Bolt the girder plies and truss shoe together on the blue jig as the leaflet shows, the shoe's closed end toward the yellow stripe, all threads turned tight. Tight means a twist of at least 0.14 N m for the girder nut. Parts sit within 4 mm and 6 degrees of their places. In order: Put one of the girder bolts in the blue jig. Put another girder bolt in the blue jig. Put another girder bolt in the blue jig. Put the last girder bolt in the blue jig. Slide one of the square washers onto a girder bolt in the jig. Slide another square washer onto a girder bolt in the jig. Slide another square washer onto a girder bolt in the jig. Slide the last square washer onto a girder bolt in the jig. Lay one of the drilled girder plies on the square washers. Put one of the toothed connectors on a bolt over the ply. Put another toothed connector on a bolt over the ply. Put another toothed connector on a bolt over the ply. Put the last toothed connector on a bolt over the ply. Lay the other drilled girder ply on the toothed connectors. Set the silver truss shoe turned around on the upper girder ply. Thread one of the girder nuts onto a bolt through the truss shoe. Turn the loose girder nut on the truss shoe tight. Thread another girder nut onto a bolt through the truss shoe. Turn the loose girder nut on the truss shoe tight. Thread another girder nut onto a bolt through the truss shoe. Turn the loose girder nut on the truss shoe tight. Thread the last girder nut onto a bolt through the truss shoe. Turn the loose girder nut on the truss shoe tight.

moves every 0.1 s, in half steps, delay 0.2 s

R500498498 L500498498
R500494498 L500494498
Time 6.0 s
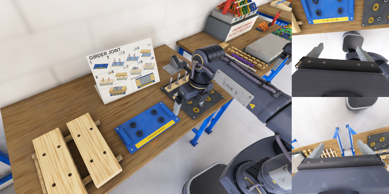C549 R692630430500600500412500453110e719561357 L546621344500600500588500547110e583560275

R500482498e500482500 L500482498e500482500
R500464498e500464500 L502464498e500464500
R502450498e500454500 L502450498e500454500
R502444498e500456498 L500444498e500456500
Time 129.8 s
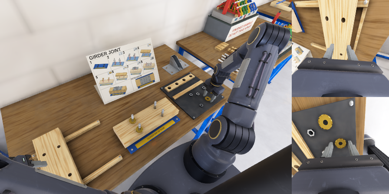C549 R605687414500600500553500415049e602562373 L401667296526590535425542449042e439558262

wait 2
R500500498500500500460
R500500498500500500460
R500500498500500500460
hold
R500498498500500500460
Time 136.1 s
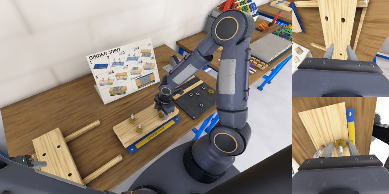C549 R527676371500600500553500415049e564549361 L401667296526590535425542449042e439558262

R502450500
R502418500
R518412517
R545428550500502500500
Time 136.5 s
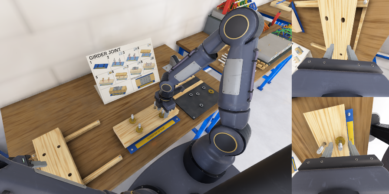C549 R527669371500600500553500415049e568547359 L401667296526590535425542449042e439558262

R568456580500504500500
R586480597500504500500
R592496597500504500500
R598500598500504500500
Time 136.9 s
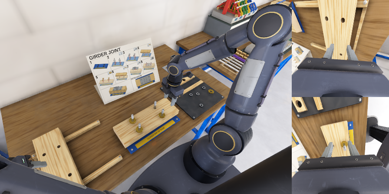C549 R537656383500600500552500414049e583542352 L401667296526590535425542449042e439558262

R601500591500504500500
R602500585500504500500
R609500580502506500500
R614500573
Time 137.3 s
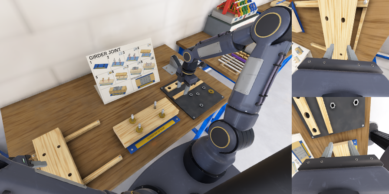C549 R557656403500600499549500413049e589544354 L401667296526590535425542449042e439558262

R617500567502504498500
R622500562500504498500
R623508554500506500500
R626522548500506500500
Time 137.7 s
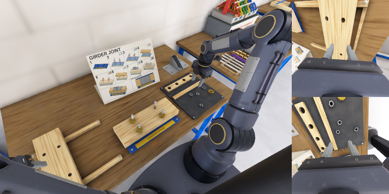C549 R581656418500600500546500411049e593548358 L401667296526590535425542449042e439558262

R617544541500506500500
R600568534502506498500
R579584525502506498500
R546584513
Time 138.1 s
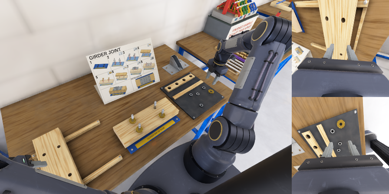C549 R606663428499600499543499410049e599555366 L401667296526590535425542449042e439558262

R523570506502502500500
R506544501502502500500
R502524498
R498510498
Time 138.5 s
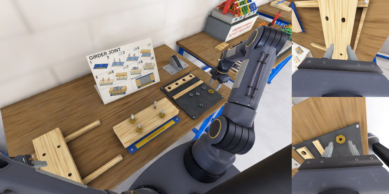C549 R615679431500600500540500409049e604565375 L401667296526590535425542449042e439558262

hold
hold
hold
hold
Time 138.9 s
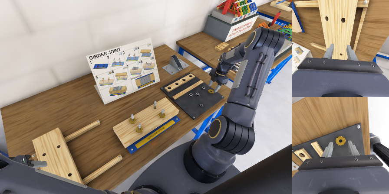C549 R615681431500600500540500408049e604567376 L401667296526590535425542449042e439558262

hold
hold
R498498498
hold
R500498498
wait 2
R500506498
R500514498
R501524496
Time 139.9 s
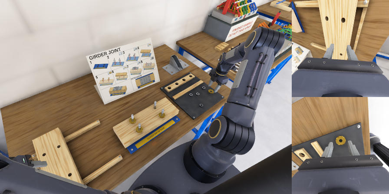C549 R614681431500600500540500408049e604567376 L401667296526590535425542449042e439558262

R503528496
R502524498
R500514500
R500506498
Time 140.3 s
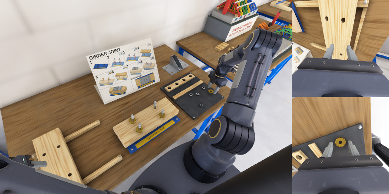C549 R614686431500600500540500408049e605570378 L401667296526590535425542449042e439558262

hold
R500500498
hold
hold
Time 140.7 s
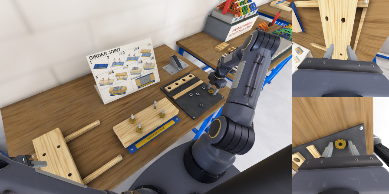C549 R615688431500600500540500408049e605571379 L401667296526590535425542449042e439558262

hold
R500498498500500500460
R500498498500500500460
R500498498500500500460
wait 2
R502498498500500500463
R500496498
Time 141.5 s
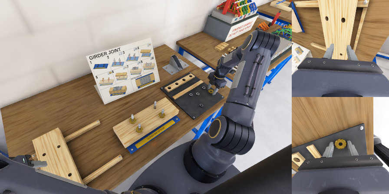C549 R614688431500600500540500408038e605571379 L401667296526590535425542449042e439558262

R500484498
R498464498
R491430494e482456473
R478404488
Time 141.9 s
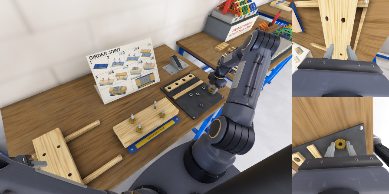C549 R614687431500600500540500408036e605571379 L401667296526590535425542449042e439558262

R453394478
R430398469
R407418461
R392440455
